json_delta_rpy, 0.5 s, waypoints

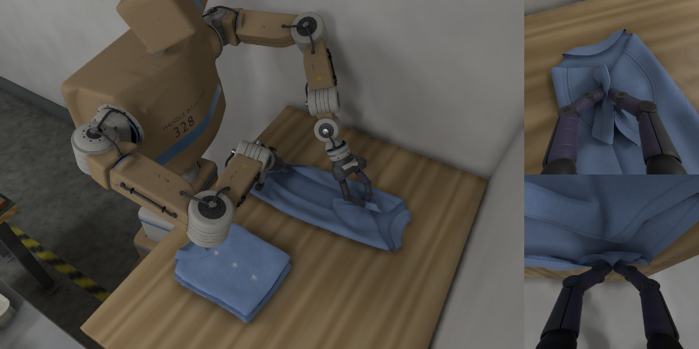R 318 91 831, 6 68 -74, -100 9 0, 0, tips 0 -6 146, 0 10 147. L 585 34 834, 60 -31 -74, -45 -89 0, 0, tips 0 1 144, 0 -15 145. Base. Camera 622 -723 1744, -28 61 -74, 92 39 -2

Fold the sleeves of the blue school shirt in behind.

{"right": {"position": {"x": 0.4, "y": -1.0, "z": -1.2}, "thumb": {"thumb_x": 0.0, "thumb_y": 11.2, "thumb_z": -5.2}, "index": {"index_x": 0.0, "index_y": -18.2, "index_z": -8.3}}, "left": {"position": {"x": -0.3, "y": -5.1, "z": -1.1}, "thumb": {"thumb_x": 0.0, "thumb_y": -20.7, "thumb_z": -13.7}, "index": {"index_x": 0.0, "index_y": 33.1, "index_z": -18.5}}, "base": {"forward": 0.3, "left": -0.1, "turn_left": 0.1}}
